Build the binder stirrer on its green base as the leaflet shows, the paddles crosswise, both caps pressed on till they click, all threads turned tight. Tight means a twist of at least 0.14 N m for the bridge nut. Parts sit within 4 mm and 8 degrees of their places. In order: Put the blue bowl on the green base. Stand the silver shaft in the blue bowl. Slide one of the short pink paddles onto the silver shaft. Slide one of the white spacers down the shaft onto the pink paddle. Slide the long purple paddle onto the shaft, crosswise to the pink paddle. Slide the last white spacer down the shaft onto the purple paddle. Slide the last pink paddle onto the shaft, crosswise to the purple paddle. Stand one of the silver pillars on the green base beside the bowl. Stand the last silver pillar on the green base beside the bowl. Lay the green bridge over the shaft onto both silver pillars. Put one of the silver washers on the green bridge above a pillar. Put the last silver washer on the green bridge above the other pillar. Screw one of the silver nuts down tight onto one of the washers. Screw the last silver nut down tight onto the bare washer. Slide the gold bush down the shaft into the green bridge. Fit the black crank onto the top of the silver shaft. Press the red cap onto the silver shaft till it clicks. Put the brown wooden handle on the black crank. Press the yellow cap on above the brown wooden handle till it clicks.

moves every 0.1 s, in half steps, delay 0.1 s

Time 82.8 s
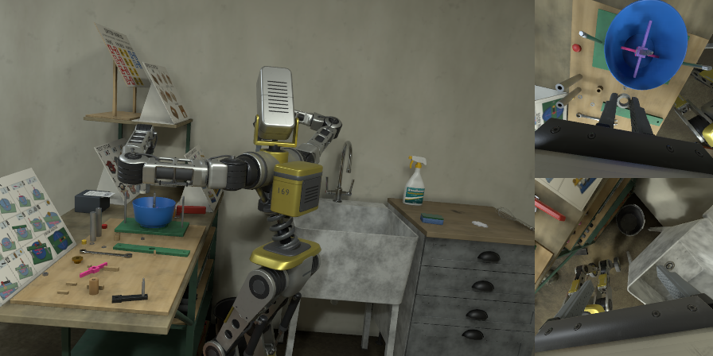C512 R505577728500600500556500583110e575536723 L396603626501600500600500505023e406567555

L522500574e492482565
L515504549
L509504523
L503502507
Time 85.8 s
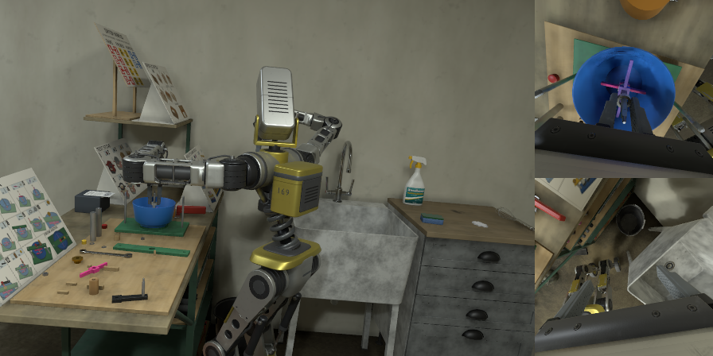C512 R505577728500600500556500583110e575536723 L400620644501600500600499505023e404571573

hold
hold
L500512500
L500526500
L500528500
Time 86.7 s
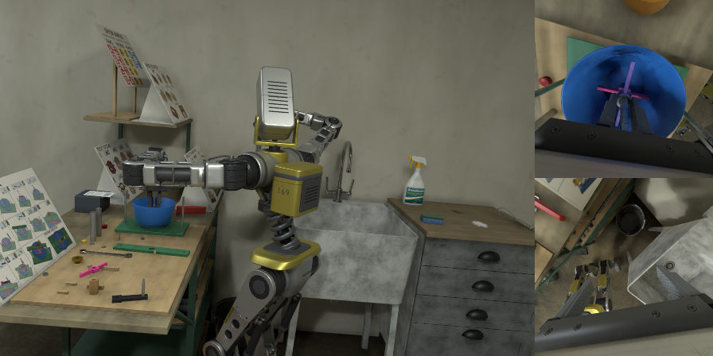C512 R505577728500600500556500583110e575536723 L400626644500600500600500505023e404574572

L500502500499500502511
hold
hold
hold
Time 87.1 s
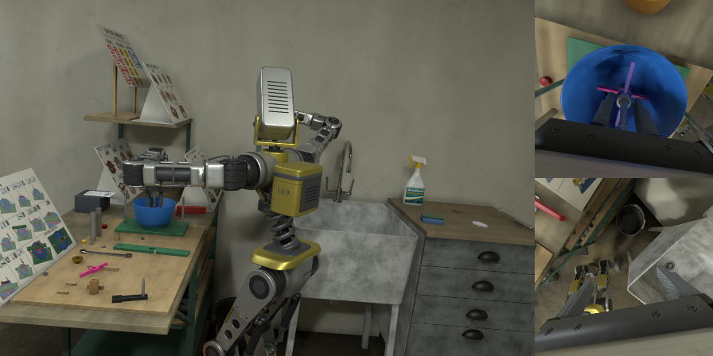C512 R505577728500600500556500583110e575536723 L400627644500600500600500505034e404574573

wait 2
L500480500
L500458500
L500434500
L500420500
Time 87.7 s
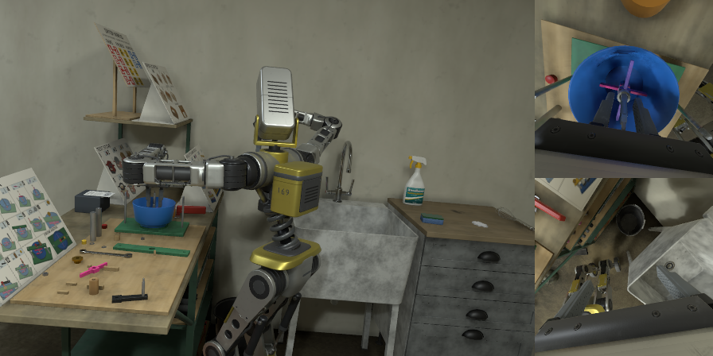C512 R505577728500600500556500583110e575536723 L400621644500600500600500505034e404572573

L500416500
L501424496501496498500
L497452476500480500500
L493480454500462500500
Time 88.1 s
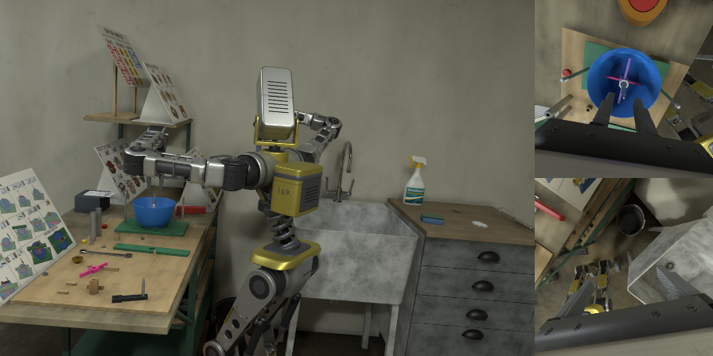C512 R505577728500600500556500583110e575536723 L400604643500600500600500507034e404565573

L492502434500448500500
L493514425500438500497e511502425
L493520422500434500500
L491522421500434500500
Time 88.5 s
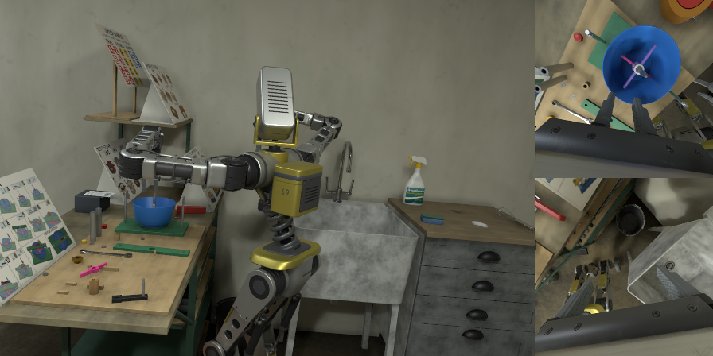C512 R505577728500600500556500583110e575536723 L398605629499600500589500546031e405565561

L490524420498434499500
L490526420498434499500
L491528421500434500500
L491528421500434500497
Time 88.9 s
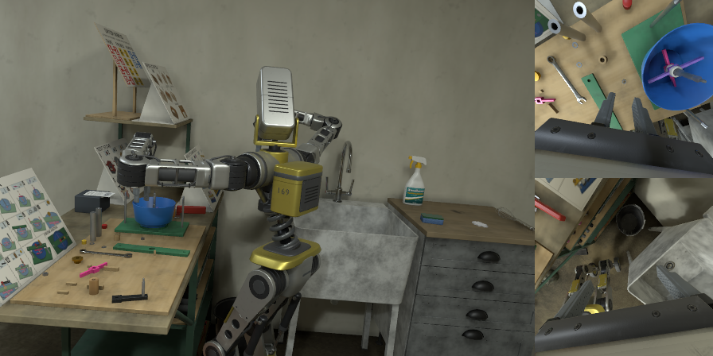C512 R505577728500600500556500583110e575536723 L396610612500600500556500583031e410567544

L491530421498436499500
L491530421500436500500
L491530421500434500500
L492530419500434500500
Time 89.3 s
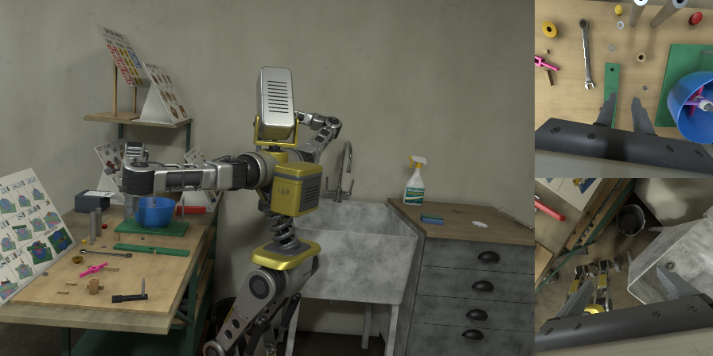C512 R505577728500600500556500583110e575536723 L394617595500600500510500600028e419569530

L492534419500434500500
L491534421500434500497
L491534421498434499500
L491534421498436499500
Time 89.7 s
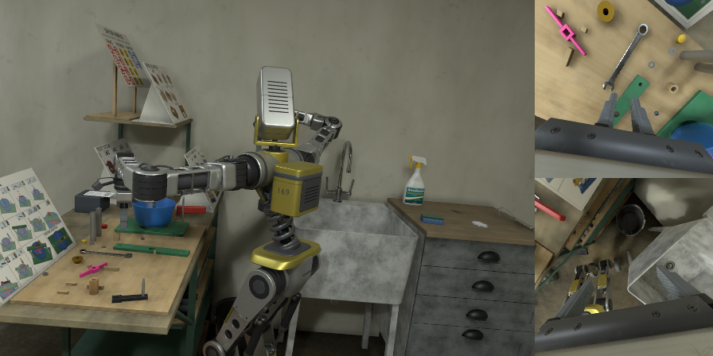C512 R505577728500600500556500583110e575536723 L392624578500600500461500592025e429569518

L491536421500436500500
L491538421500434500500
L493538425500438500500
L492534434499446502497e531500480
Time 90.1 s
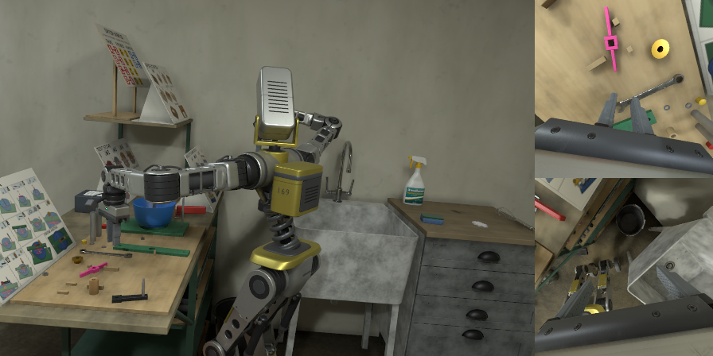C512 R505577728500600500556500583110e575536723 L390632561500600500422500563025e439568511

L494530449499458502500
L495524468500472500500
L499514484
L501506496500496500500
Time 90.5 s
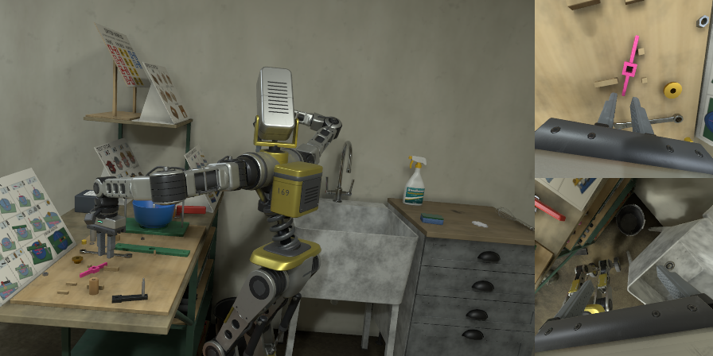C512 R505577728500600500556500583110e575536723 L388638551500600500408500539025e444568508

hold
L500500500
hold
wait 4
L500514500500502500500
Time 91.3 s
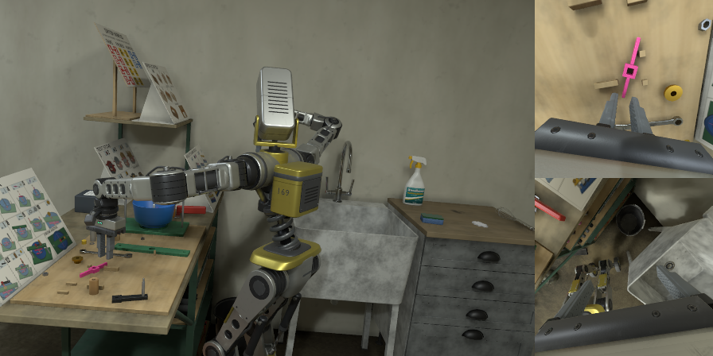C512 R505577728500600500556500583110e575536723 L388638551500600500408500538022e444568508

L499528502
L500532500
L500526500
L500516500
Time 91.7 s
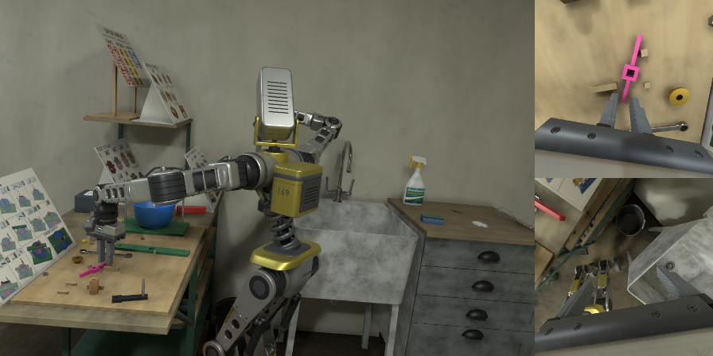C512 R505577728500600500556500583110e575536723 L388643551500600500408500539022e443568508

hold
L500500500
L500498500500500500478
hold
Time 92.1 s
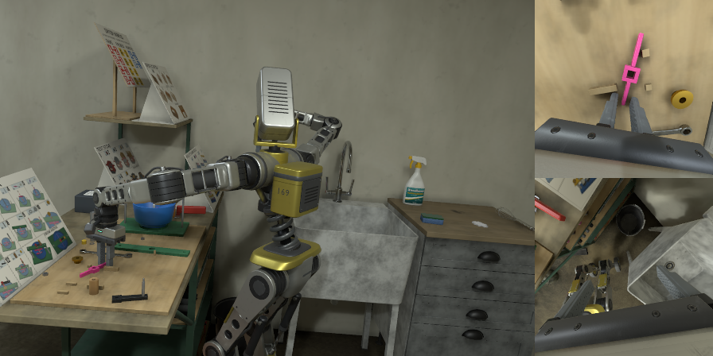C512 R505577728500600500556500583110e575536723 L388645551500600500408500539022e443568509

L500500500
hold
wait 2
L500482500
L501460506500502500500
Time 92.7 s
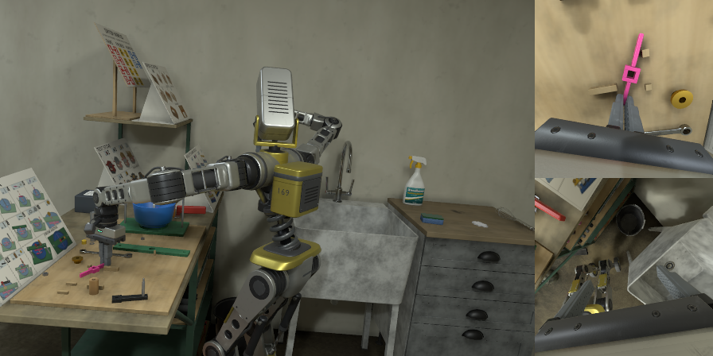C512 R505577728500600500556500583110e575536723 L389644551500600500408500539005e443568509

L505436521500508500500
L509422540500514500500
L515422563500522500500
L518428580498530499500
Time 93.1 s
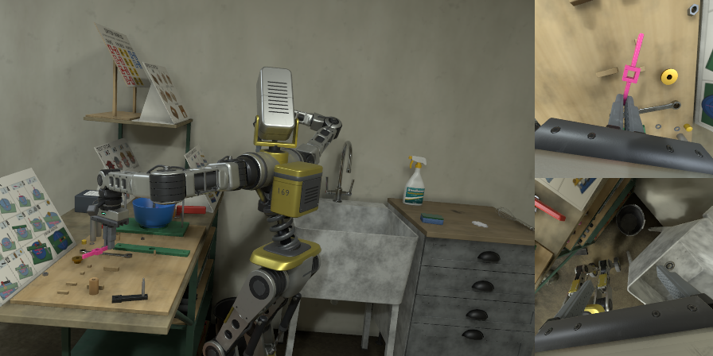C512 R505577728500600500556500583110e575536723 L390630557499600500411499546005e443567508

L520436594498536499500
L521444600501538498500
L522452602501538498500
Re502500501 L523458604501538498500e433496558
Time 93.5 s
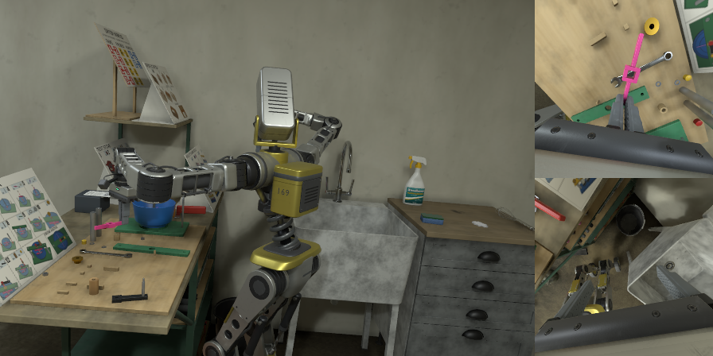C512 R505577728500600500556500583110e575536723 L395617577500600500426500568005e433569514

L524462606500540500500
L526464607500540500500
L524468609500540500500
L524470609501540498500
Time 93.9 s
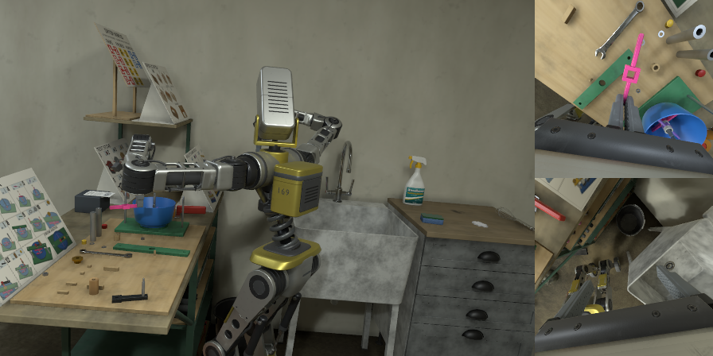C512 R505577728500600500556500583110e575536723 L400608600500600499450501586005e419568529

L523474611503542499500
L524478609502542501500e459482603
L523484604500538500500
L521490592500534500500
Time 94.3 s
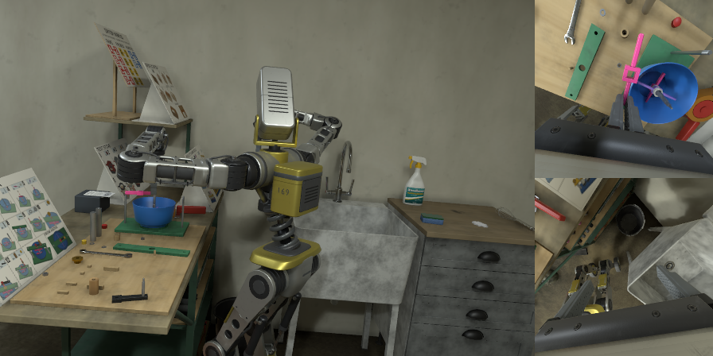C512 R505577728500600500556500583110e575536723 L406603624500600499478501598005e408565551

L516498569502526501500
L510504546502518501500
L504504522
hold
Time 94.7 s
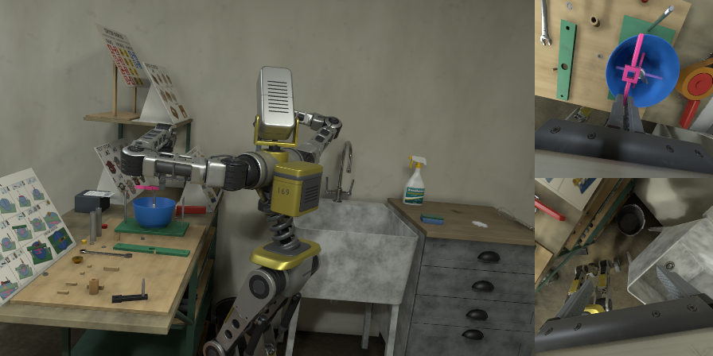C512 R505577728500600500556500583110e575536723 L409603637500600499496501600005e404564567

L500500500
hold
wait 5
L506504516
L510506531
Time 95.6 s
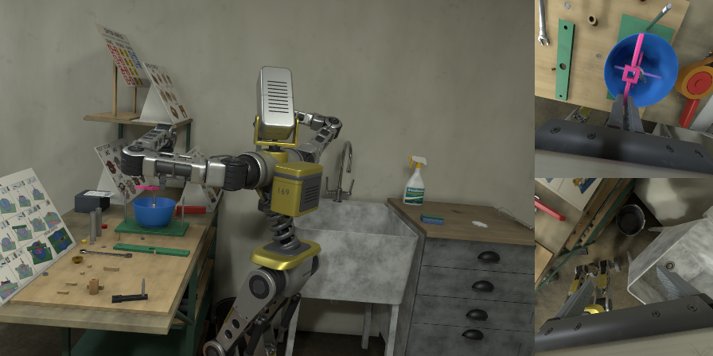C512 R505577728500600500556500583110e575536723 L409603637500600500496500600005e404564567

L511510537
L510512531
L505508518503500499500
hold
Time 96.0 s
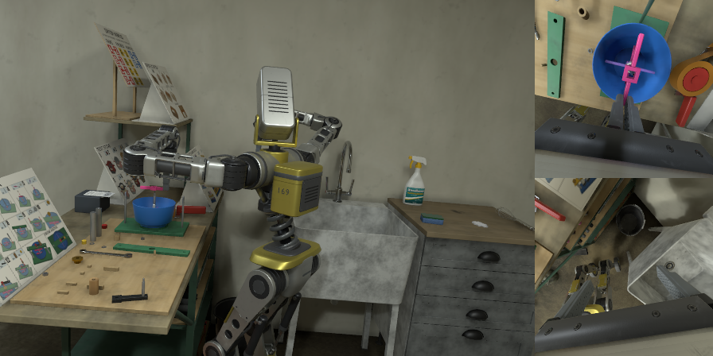C512 R505577728500600500556500583110e575536723 L411605644500600499495501600005e404565574

L500500500
hold
L500502500
L500512500
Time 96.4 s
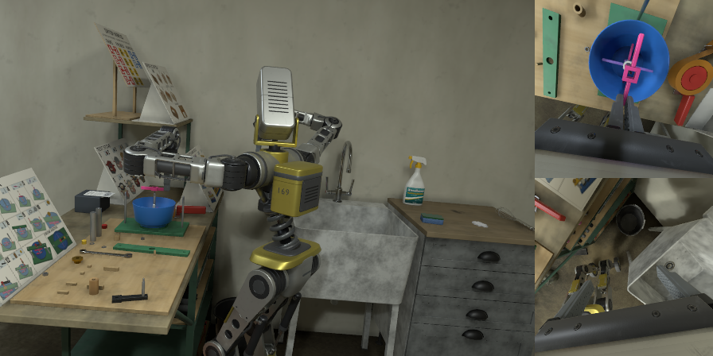C512 R505577728500600500556500583110e575536723 L411605645500600501496499600005e404565574

L500526500
L500534500
L502536501
L502534501
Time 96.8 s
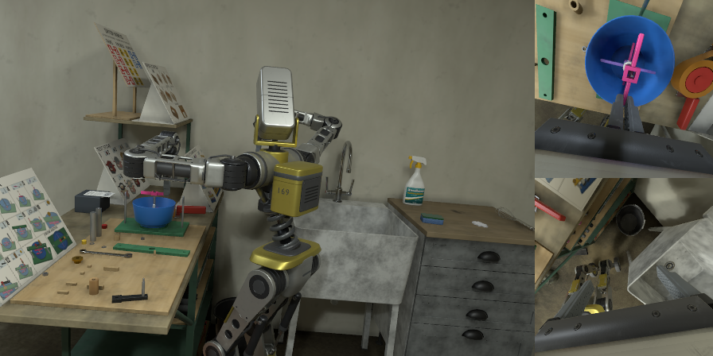C512 R505577728500600500556500583110e575536723 L411611645500600501496499600005e404567574

L500534500
L500532500
L500530500
L500524500
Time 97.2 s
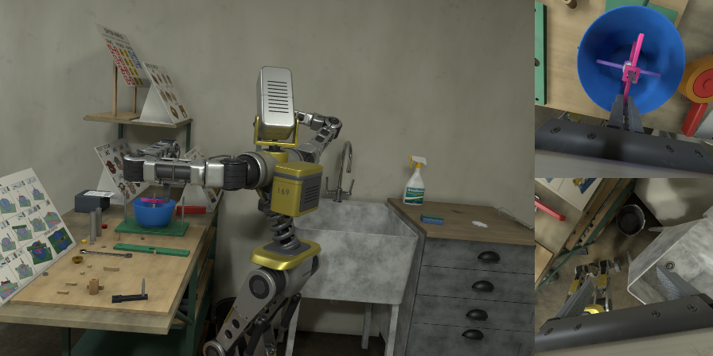C512 R505577728500600500556500583110e575536723 L412618645500600500496500600005e404571573

L500518500
L500510500
L500504500
hold
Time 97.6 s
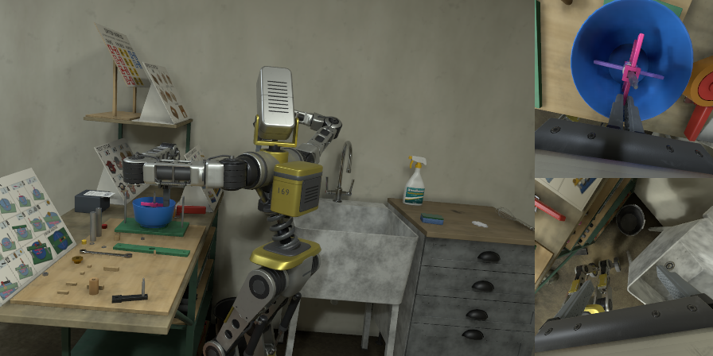C512 R505577728500600500556500583110e575536723 L412621645500600501496499600005e404572573

hold
L500506500
L500512500
L500514500
L500514500
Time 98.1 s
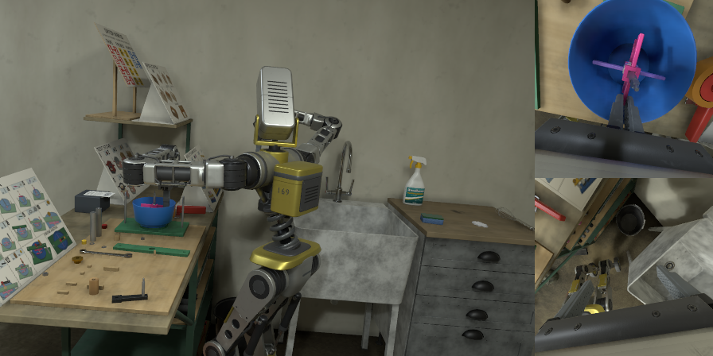C512 R505577728500600500556500583110e575536723 L412623645500600501496499600005e404573573

hold
hold
L500502500
hold
L500502500498500499512
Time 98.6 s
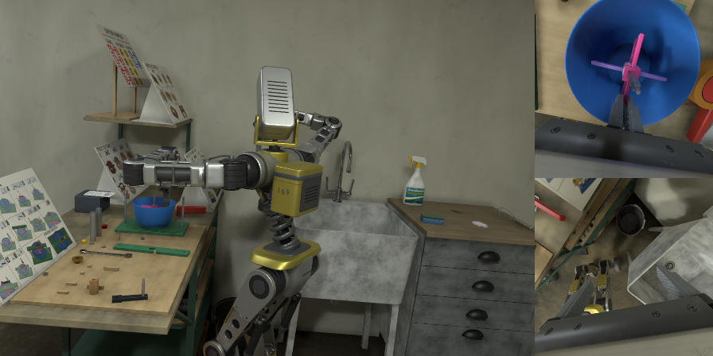C512 R505577728500600500556500583110e575536723 L412624645500600501496499600005e404574573

hold
hold
hold
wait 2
L500480500
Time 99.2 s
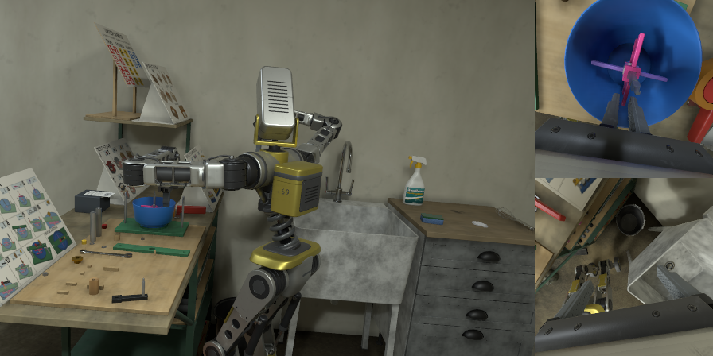C512 R505577728500600500556500583110e575536723 L412625645500600500496500600017e404574573

L500456500
L495432497502504501500
L487418491500508500504
L459418474500520500500
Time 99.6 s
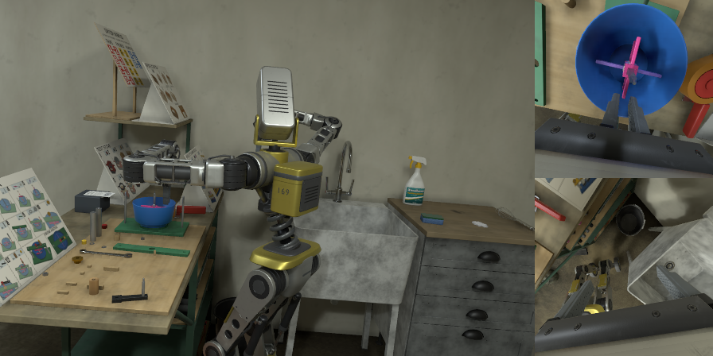C512 R505577728500600500556500583110e575536723 L411616645500600500497500600017e404570573

L430430457500534500503
L410456443500546500500
L403480440500550500504
L399500438500552500500
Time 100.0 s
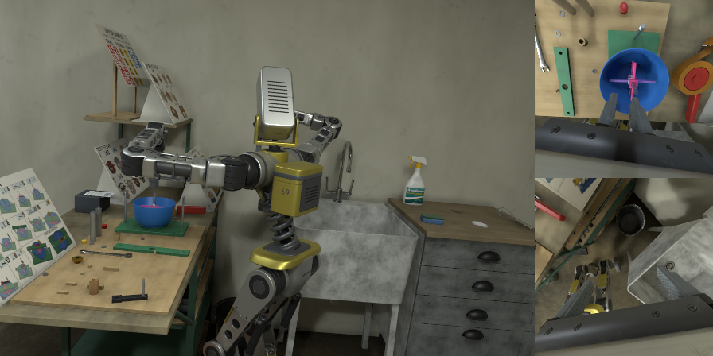C512 R505577728500600500556500583110e575536723 L398601637500600501520499598024e404565567

L399514435500552500504e504502469
L401524436499552502500e504500476
L403532440499552502503
L411540446499546502500
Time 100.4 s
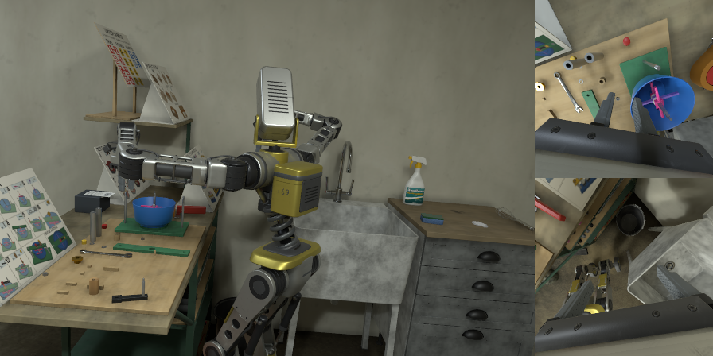C512 R505577728500600500556500583110e575536723 L376604623501600500555499584032e405565559

L424546452499540502500
L448544467499528502500
L471536482499516502500
L489522495
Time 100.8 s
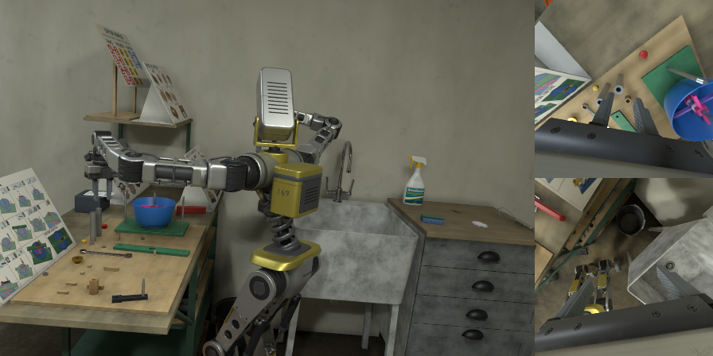C512 R504577728500600500556500583110e575536723 L360612613501600500576499565035e405568559

L497508501502502501500
hold
L500500500
hold
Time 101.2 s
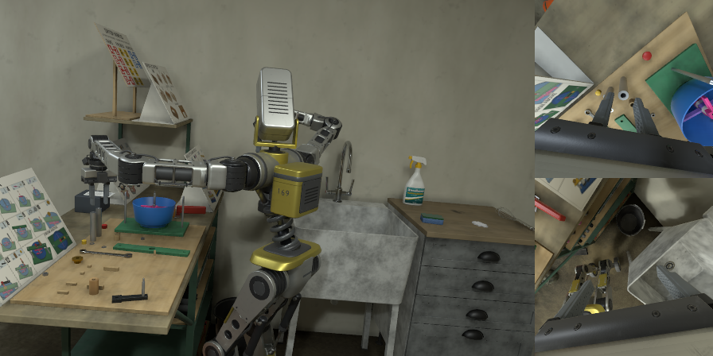C512 R505577728500600500556500583110e575536723 L359615613500600500578499562035e405569559

hold
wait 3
L500518500
L500538500
L498558499
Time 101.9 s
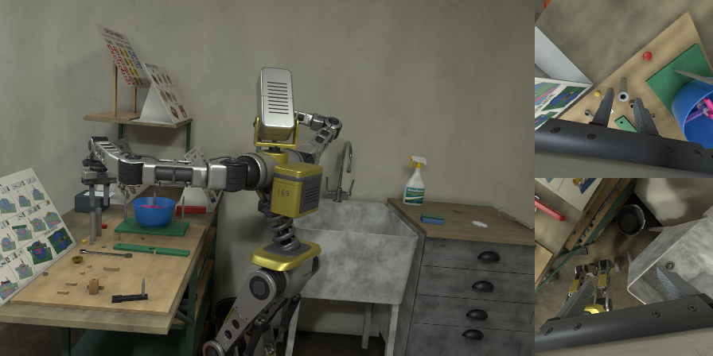C512 R505577728500600500556500583110e575536723 L359618613500600500578500562035e406570558

L498566499499500502500
L500556500
L501538503
L499518502
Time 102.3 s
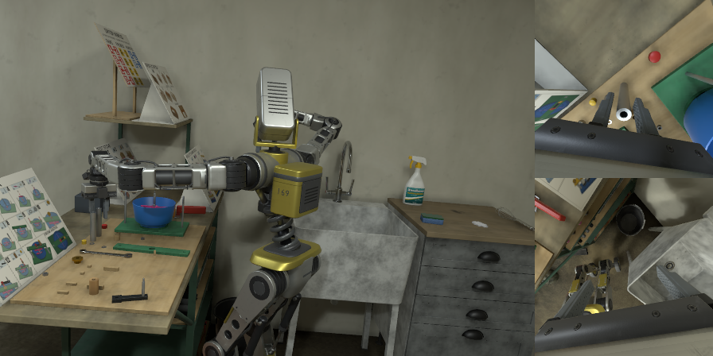C512 R505577728500600500556500583110e575536723 L359630613500600500578500562035e406574558

L500506500
hold
hold
hold
L500500500500500500465
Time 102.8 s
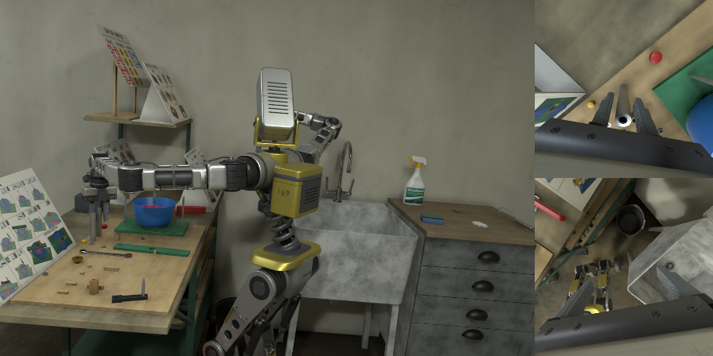C512 R505577728500600500556500583110e575536723 L359631613500600500578500562035e406575558

hold
L500500500
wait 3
L500480500
L503458502
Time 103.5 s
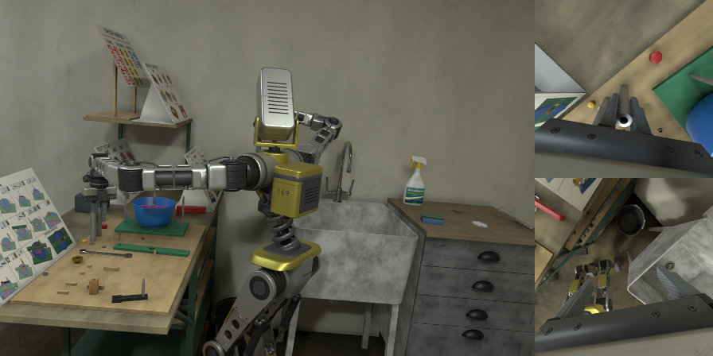C512 R505577728500600500556500583110e575536723 L358631613500600500578500562019e406575558

L516430509500496500500
L534414514500492500500
L556414524500486500500
L577422533501480498500
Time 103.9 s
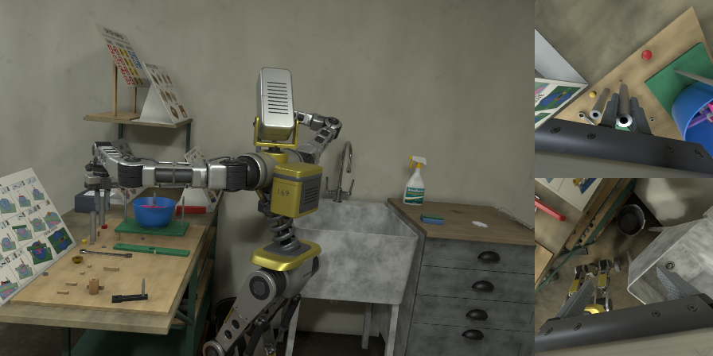C512 R504577728500600500556500583110e575536723 L362618614499600500576501565019e406571557

L589432537499478497500
L597442540498476499500
L599452544500474500500
L602456546501474498500e499464516
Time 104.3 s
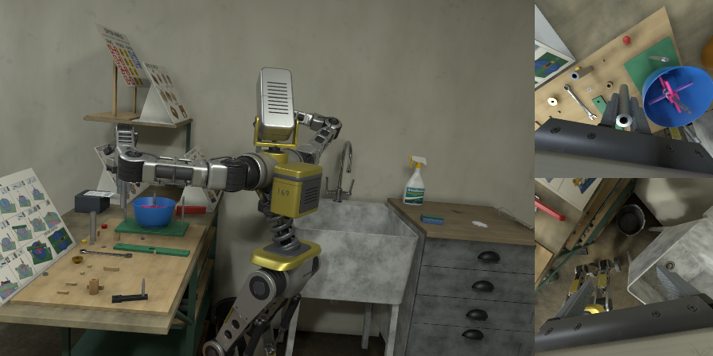C512 R505577728500600500556500583110e575536723 L380604621500600499565501576019e406566557

L605462545499474497500e499456523
L606466546498474499500e496468534
L608474548500474500500e499462540
L606476546501472498500e502454543
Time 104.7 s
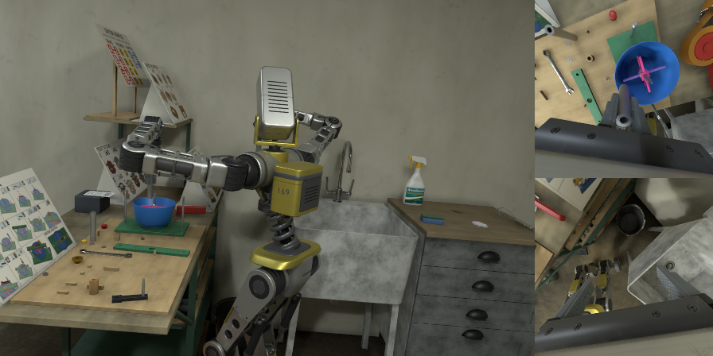C512 R505577728500600500556500583110e575536723 L402595631500600499549501587019e406559562

L601482543501474498500e503460548
L592490539501476498500
L572498530499482497500
L547504520499488497500
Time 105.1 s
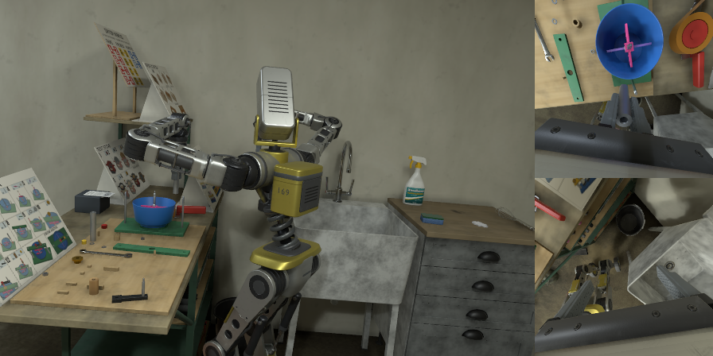C512 R505577728500600500556500583110e575536723 L424592639499600500532500595019e406551571

L522506510
hold
hold
hold
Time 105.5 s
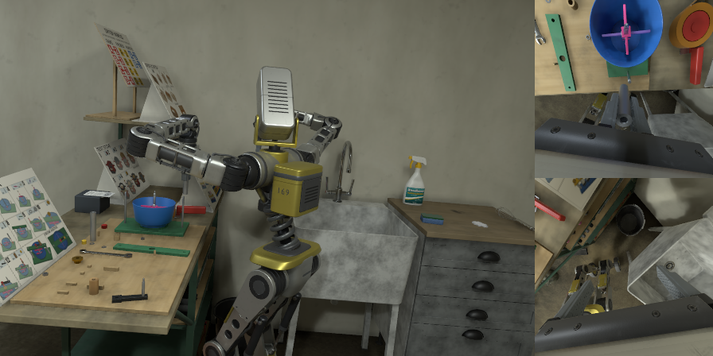C512 R505577728500600500556500583110e575536723 L430592642501600499527500596019e406550575

L500498500
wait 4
L494502508
L490506518
L490510518
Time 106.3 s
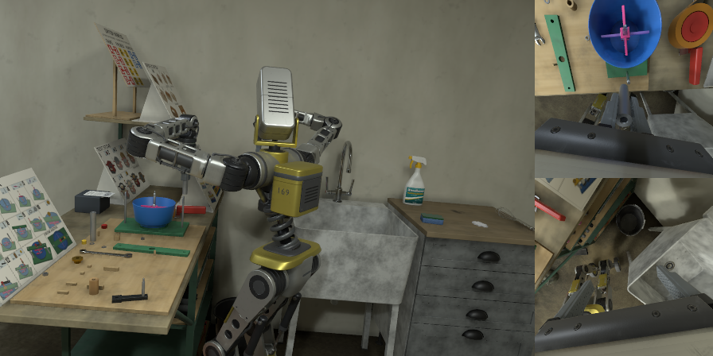C512 R505577728500600500556500583110e575536723 L429593643501600500527500596019e406550576

L493512514502500501500
hold
hold
hold
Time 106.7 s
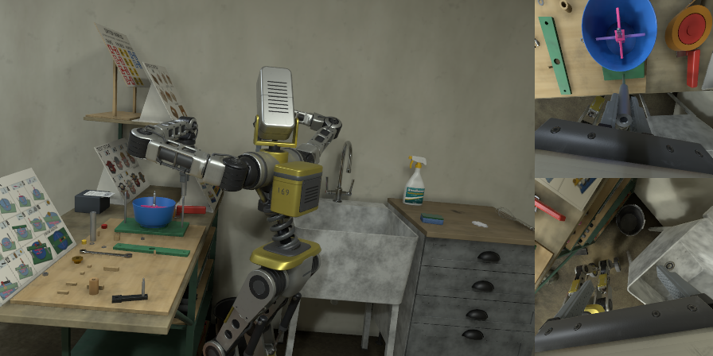C512 R505577728500600500556500583110e575536723 L428595646500600500527500596019e406551578

L499506502
L499514502
L500516500
L500514500
L498510499
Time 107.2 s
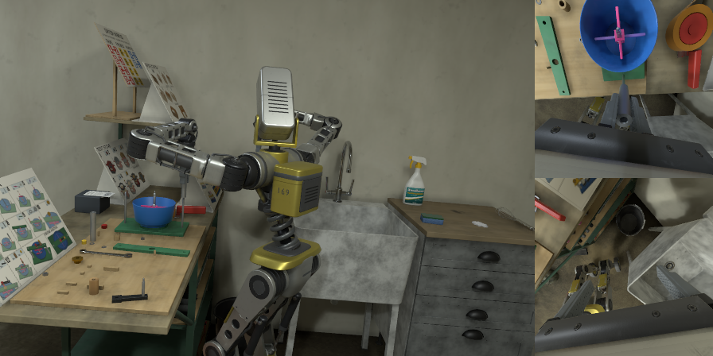C512 R505577728500600500556500583110e575536723 L428597646500600500527500596019e406552578

hold
L500498500
hold
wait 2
L500518500
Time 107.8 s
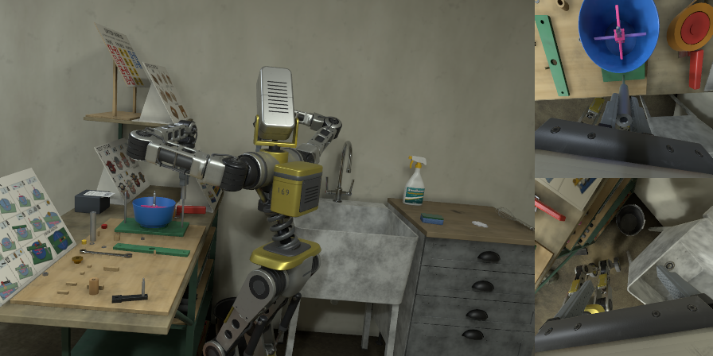C512 R505577728500600500556500583110e575536723 L428598646500600500527500596019e406553577

L500538500
L500556500
L500564500
L500566500
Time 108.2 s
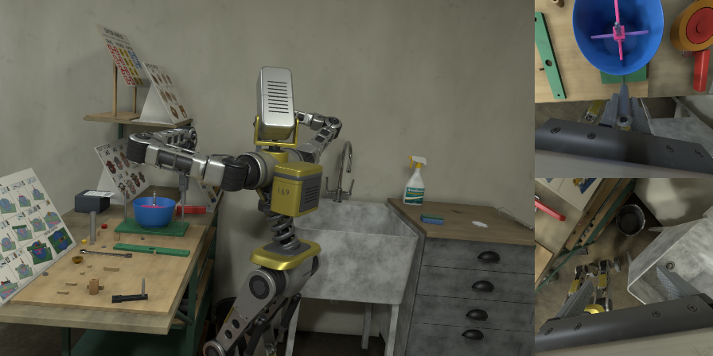C512 R505577728500600500556500583110e575536723 L428606646500600500527500596019e405557577

L500566500
L500566500
L500562500
L500548500
